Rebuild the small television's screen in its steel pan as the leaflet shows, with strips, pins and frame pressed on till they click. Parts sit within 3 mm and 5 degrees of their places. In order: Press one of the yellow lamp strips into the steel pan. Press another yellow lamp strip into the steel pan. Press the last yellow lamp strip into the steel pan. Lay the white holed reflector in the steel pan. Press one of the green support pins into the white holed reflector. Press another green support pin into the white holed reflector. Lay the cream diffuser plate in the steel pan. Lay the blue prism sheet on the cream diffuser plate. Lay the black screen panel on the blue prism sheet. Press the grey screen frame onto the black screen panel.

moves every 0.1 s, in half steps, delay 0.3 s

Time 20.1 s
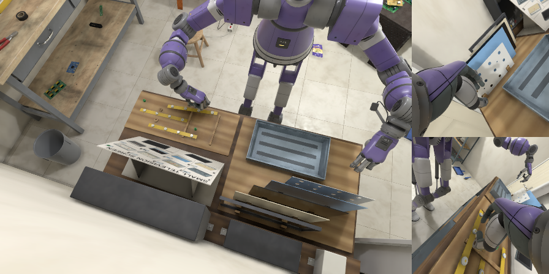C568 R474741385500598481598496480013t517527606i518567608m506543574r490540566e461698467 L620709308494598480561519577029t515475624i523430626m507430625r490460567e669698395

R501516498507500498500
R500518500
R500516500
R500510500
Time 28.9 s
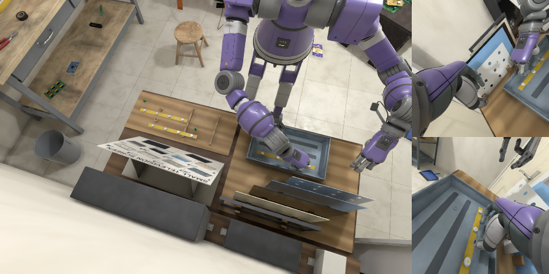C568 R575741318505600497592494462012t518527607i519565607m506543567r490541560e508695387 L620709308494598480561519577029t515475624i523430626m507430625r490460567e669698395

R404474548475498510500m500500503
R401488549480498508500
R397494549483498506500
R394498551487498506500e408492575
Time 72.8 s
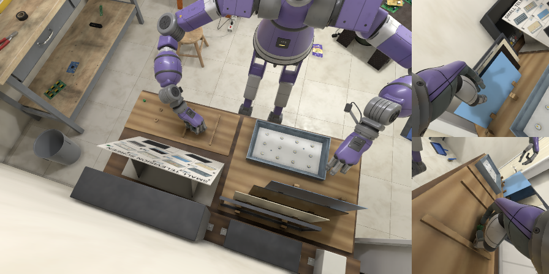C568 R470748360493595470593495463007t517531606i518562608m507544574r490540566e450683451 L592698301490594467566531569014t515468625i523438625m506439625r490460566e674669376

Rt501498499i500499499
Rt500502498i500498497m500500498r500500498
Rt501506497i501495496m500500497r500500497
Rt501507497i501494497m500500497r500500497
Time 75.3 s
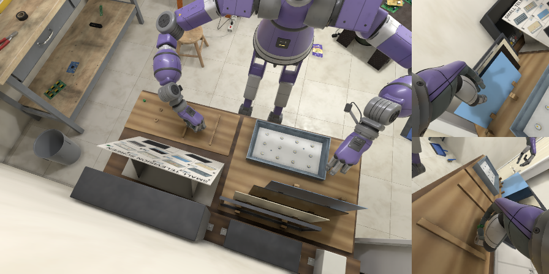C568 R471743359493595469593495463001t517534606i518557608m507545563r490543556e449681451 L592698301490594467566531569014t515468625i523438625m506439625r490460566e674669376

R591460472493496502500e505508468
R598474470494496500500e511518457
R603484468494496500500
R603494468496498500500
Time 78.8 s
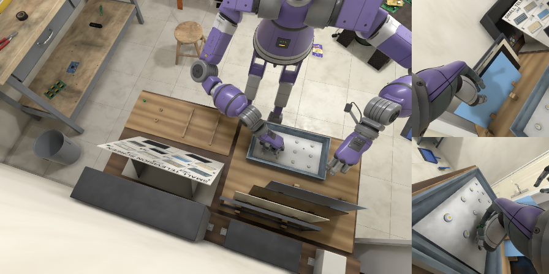C568 R554747331501593463595488472001t517534606i518557608m507545563r490543556e483706410 L592698301490594467566531569014t515468625i523438625m506439625r490460566e674669376

Rt500497500i500501500
Rt500497500i500502499
Rt500497500i500503499
Rt500497501
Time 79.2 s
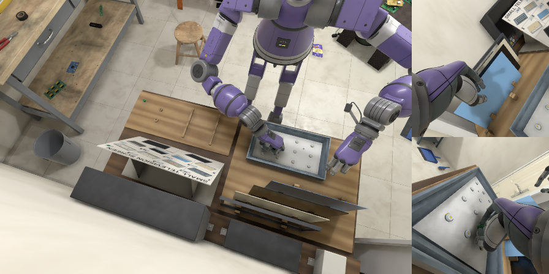C568 R554747331501593463595488472004t517533606i518559608m507545563r490543556e483706411 L592698301490594467566531569014t515468625i523438625m506439625r490460566e674669376

hold
Rt500498501
hold
R500500500503500499500
R500500500506500500500
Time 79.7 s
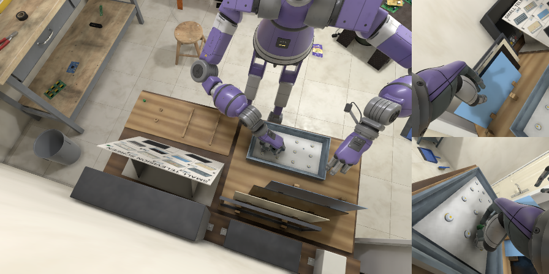C568 R554747331500593463595488472009t517529606i518562607m507545563r490543556e483706410 L592698301490594467566531569014t515468625i523438625m506439625r490460566e674669376

R500498500511500500500
R500496500513500500500
R501494498513500500500m500500501r500500501
R501496498513500500500t500502500i499501501m500499505r500498505
R500496500515500499500m500498507r500497506
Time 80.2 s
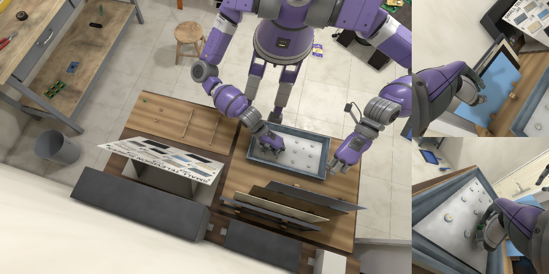C568 R554747331500595467595490471009t517529606i518562607m507545563r490543556e484706409 L592698301490594467566531569014t515468625i523438625m506439625r490460566e674669376

R500496500515500501500m500499507r500498506
R500496500511500500500m499500506r500500505
R502498501508498501500
R500500500r500500503
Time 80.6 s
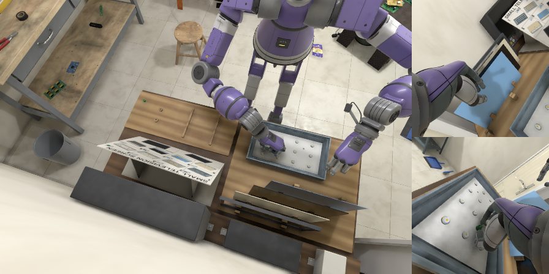C568 R554746332500598478595493470007t517530606i518563608m507543569r490540561e485703405 L592698301490594467566531569014t515468625i523438625m506439625r490460566e674669376

R500500500502500501500m500500501
Rm500500501r500500501
hold
Rt500502500i500497499
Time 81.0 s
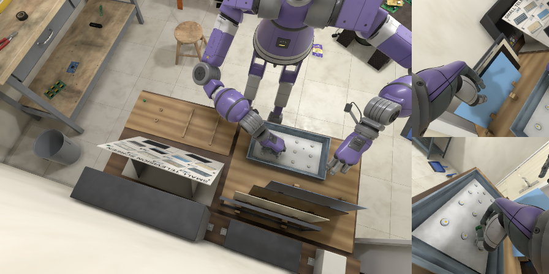C568 R554746332500599483595495470007t517531606i518563608m506543573r490540565e486702403 L592698301490594467566531569014t515468625i523438625m506439625r490460566e674669376

Rt501505500i501494499
hold
Rt500503500i500495500
Rt500502500i501495500
Rt500500499i501497499
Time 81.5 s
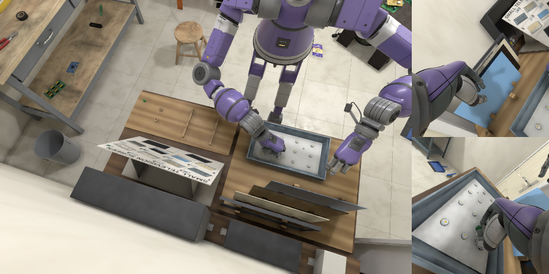C568 R554746332500599483595495470003t518534606i518559608m506543574r490540566e486702403 L592698301490594467566531569014t515468625i523438625m506439625r490460566e674669376

Rt501509494i502490494m500500498r500500498
Rt502517489i503484489m500500497r500500497
Rt502515491i503487491m500500497r500500497
Rt502515492i503486492m500500497r500500497
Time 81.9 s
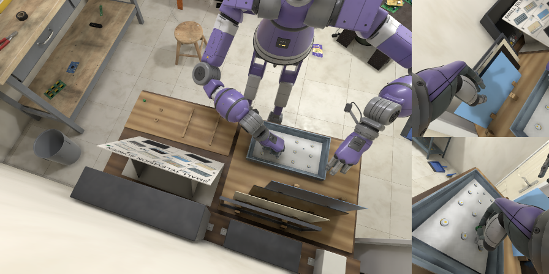C568 R554746332500599483595495470001t518534607i519557608m506543574r490540566e486702403 L592698301490594467566531569014t515468625i523438625m506439625r490460566e674669376

Rt502516491i503485491m500500497r500500497
Rt502517490i503484490m500500497r500500497
Rt503518489i504483489m500500497r500500497 L500500500
Rt503519488i504482488m500500497r500501497
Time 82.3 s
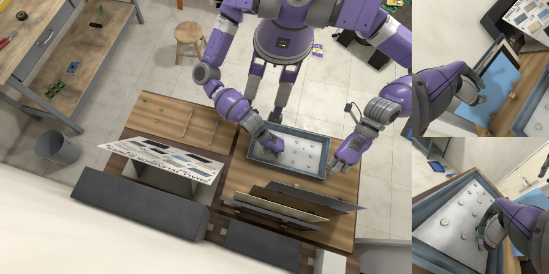C568 R554745332500599483595495470000t518537605i519554606m506543570r490540562e486702403 L592698301490594467566531569014t515468625i523438625m506439625r490460566e674669376

hold
R500508500t503520487i504482487m500501497r500501498
R498512499
R498516499
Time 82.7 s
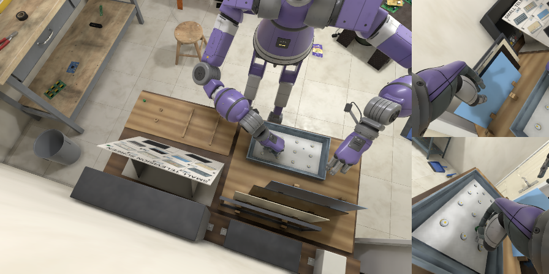C568 R554745332500599483595495470000t517537606i519553607m506543566r490541559e486702403 L592698301490594467566531569014t515468625i523438625m506439625r490460566e674669376

R497520501i504482486m500501499r500501499
R497524501
R497526501
R497526501
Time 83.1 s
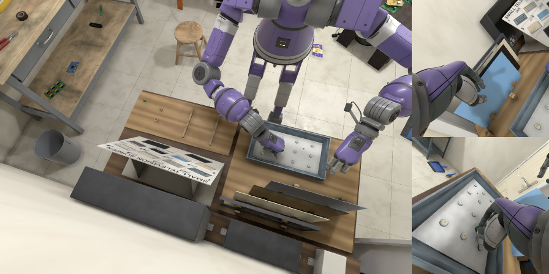C568 R554745332500598483595494470000t518537606i519553607m506544563r490541557e486702403 L592698301490594467566531568014t515468625i523438625m506439625r490460566e674669376

hold
hold
R497530501
R497534503
R497534503
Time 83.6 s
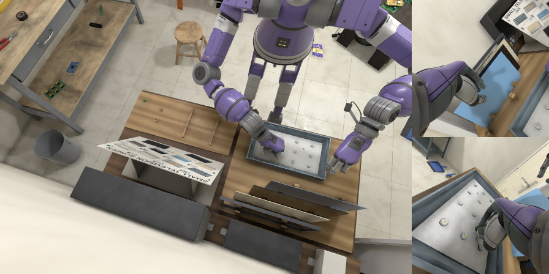C568 R554746332501598482595494470000t517537605i519554606m506545563r490542556e486702403 L592698301490594467566531569014t515468625i523438625m506439625r490460566e674669376

Rt503520489i504482489r500501500
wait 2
R497536503
R497540503
hold
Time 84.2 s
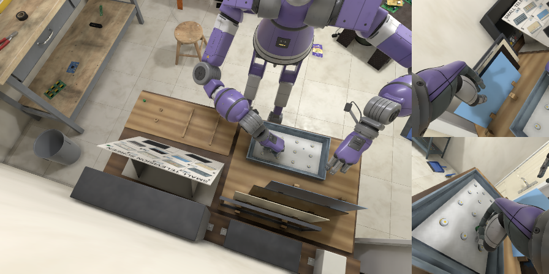C568 R554746332501598482595494470000t517537604i519554606m506545563r490543556e486703404 L592698302490594467566531568014t515468625i523438625m506439625r490460566e674669376

hold
R497518501502500501500t501511496i502490496
R498502499500500500500t500500501i500499500
R498498499t500499500i500501500
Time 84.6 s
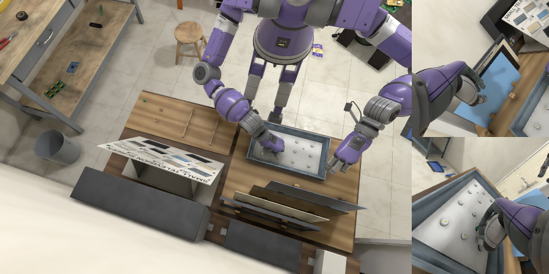C568 R554746332501598482595493470000t517536604i519554605m506545563r490543556e486703404 L592698302490594467566531568014t515468625i523438625m506439625r490460566e674669376

R498498499t500498500i500502500
R500492500498500499500t500497500i500503500
R502484501t500493502i499509501m500499504r500499503
R500472500t499492501i498511501m500498507r500498506
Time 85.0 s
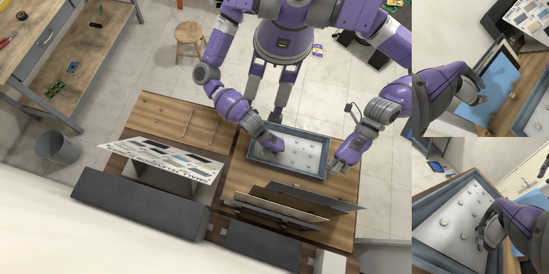C568 R554746332501598482595494470000t517536604i519554606m506545563r490543556e486703404 L592698301490594467566531569014t515468625i523438625m506439625r490460566e674669376

R500464500t500494501m500498508r500497507
R500472500i499505501m500500506r500498506
Rt500499501m500500504r500499504
hold
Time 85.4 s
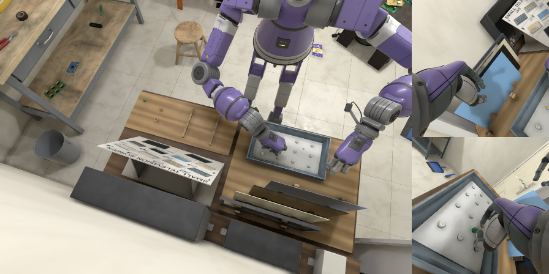C568 R554740332501598481595493470011t517528605i518565607m506543569r490541562e485701403 L592697301490594467566531568014t515468625i523438625m506439625r490460566e674669376

Rm500500502
Rr500500501
hold
Re506506502
Re524526511
Re540542519
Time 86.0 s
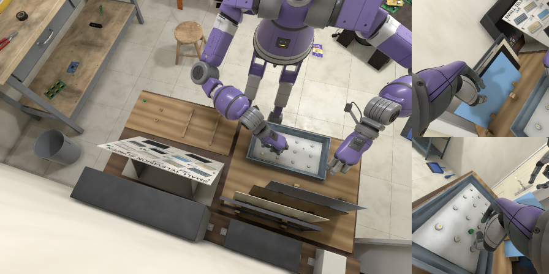C568 R554739332501598481595493470013t517527606i517567608m506543574r490540566e484701403 L592698301490594467566531568014t515468625i523438625m506439625r490460566e674669376

R502502501e552548521
Re554542520
Re559538520
Re560534518
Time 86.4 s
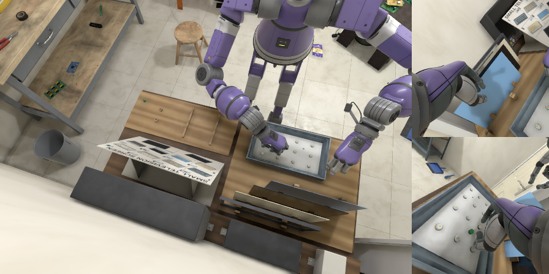C568 R554739332502598481595493470013t517527606i517567608m506543574r490540566e492708406 L592698301490594467566531569014t515468625i523438625m506439625r490460566e674669376

hold
Re516508504
R498500499
hold
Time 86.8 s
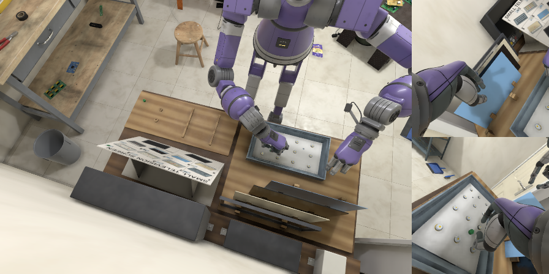C568 R554739332502598481595493470013t517527606i517567608m506543574r490540566e502714409 L592698301490594467566531569014t515468625i523438625m506439625r490460566e674669376

hold
R497488501e487494495
R490476505497502501500t500503499i500497499m500500499r500500499e479492499
R463470518492504504500t500501500i500498500m500501500r500501500
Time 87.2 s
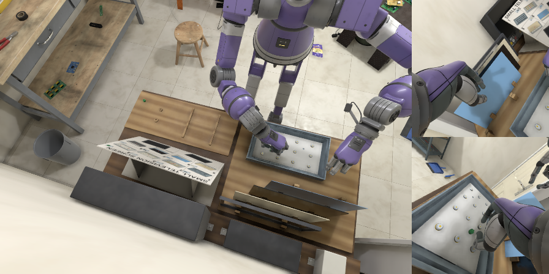C568 R554739332501598481595493470013t517527606i517567608m506543574r490540566e503715409 L592698301490594467566531568014t515468625i523438625m506439625r490460566e674669376

R437472532488506504500t501504499i501496499m500500499r500500499
R413478545488508504500t500500501i500500501m500500501r500500501
R402482547488510504500
R399490548490510505500
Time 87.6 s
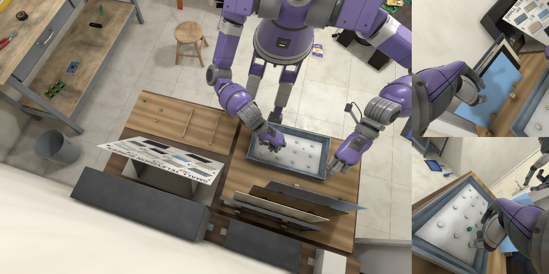C568 R549734334499597477595494469011t517528606i517565607m506544574r490540566e499714410 L593698301490594467566531569014t515468625i523438625m506439625r490460566e674669376

R397494549490510503500t500499500
R397498547493510502500e444492584
R397500547496510500500e450488584
R397502549495512502500
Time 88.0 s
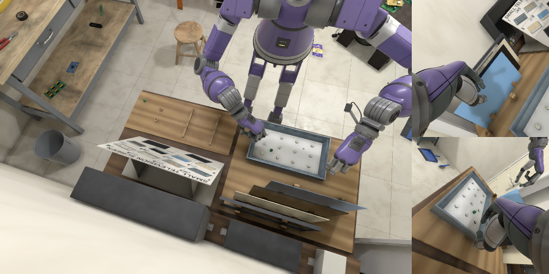C568 R526730345494595468592493462011t517528607i518565608m506543574r490540567e481714429 L592698301490594467566531568014t515468625i523438625m506439625r490460566e674669376

R397502549495512502500
R395502549495510502500
R395500549495510502500e468466582
R397502547497510501500
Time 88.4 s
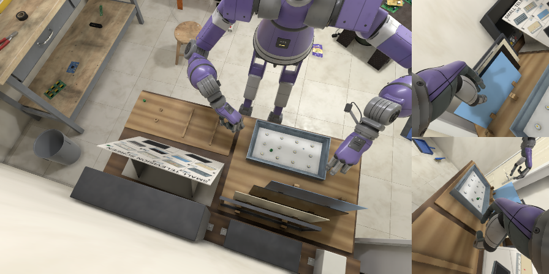C568 R507730354491593465589492456011t517528607i518565608m506543574r490540567e474712443 L592698301490594467566531568014t515468625i523438625m506439625r490460566e674669376

R400502546497512501500
R397502547497512501500
R395500549500510500500e491472554
R398500546502510501500
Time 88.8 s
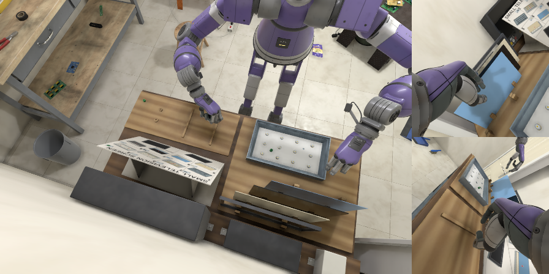C568 R483730365487592463585491449011t517528607i518565608m506543574r490540567e465703464 L592698301490594467566531568014t515468625i523438625m506439625r490460566e674669376

R395500547504510501500
R400500546504510500500
R395500547504512500500
R397502547504512500500
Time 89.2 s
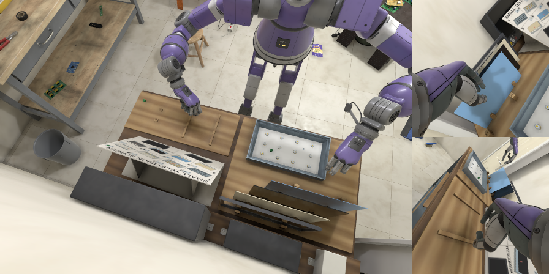C568 R461730375485592464581491443011t517528607i518566608m506543574r490540567e463698474 L592698301490594467566531568014t515468625i523438625m506439625r490460566e674669376

R395502547504512500500
R397502547504510500500
R398504546504510500500
R395514547504510500500
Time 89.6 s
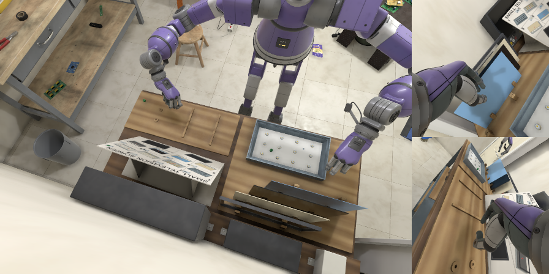C568 R439730385483593467576492436011t517528607i518566608m506543574r490540567e462694477 L592698301490594467566531568014t515468625i523438625m506439625r490460566e674669376

R401522544504510500500
R411532540506510500500
R424536534508510501500
R447530523
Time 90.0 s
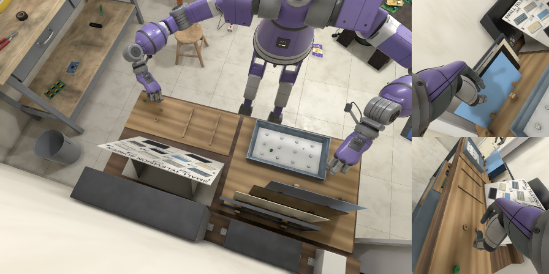C568 R420732394482594470572492431011t517528607i518566608m506543574r490540567e459691476 L592698301490594467566531568014t515468625i523438625m506439625r490460566e674669376

R467518515504504501500
R485510507
hold
hold
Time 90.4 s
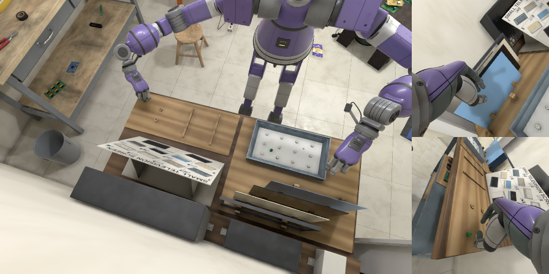C568 R406738401481595475569494428011t517528607i518566608m506543574r490540567e455688470 L592698301490594467566531569014t515468625i523438625m506439625r490460566e674669376

hold
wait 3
R499516497
R499530497
R499536497
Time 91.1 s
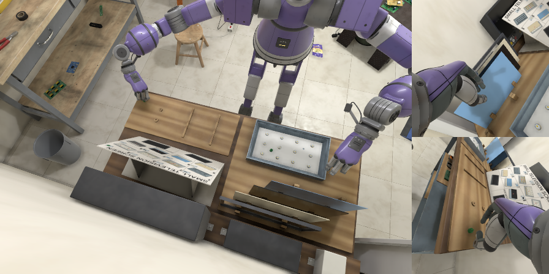C568 R405739401480595476568495427011t517528607i518566608m506543574r490540567e455688469 L592698301490594467566531569014t515468625i523438625m506439625r490460566e674669376

R499532497
R500526500
R500522500
R500512500
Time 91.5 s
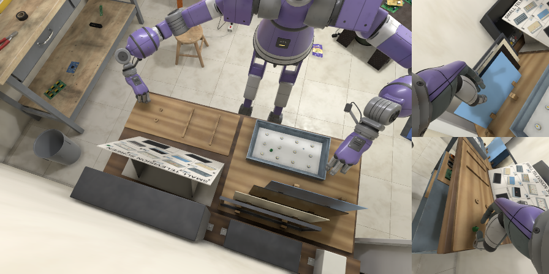C568 R405745401481595476568495427011t517528607i518566608m506543574r490540567e456690466 L592698301490594467566531569014t515468625i523438625m506439625r490460566e674669376

hold
hold
Rt500503500i500497500
Rt500505500i500495500
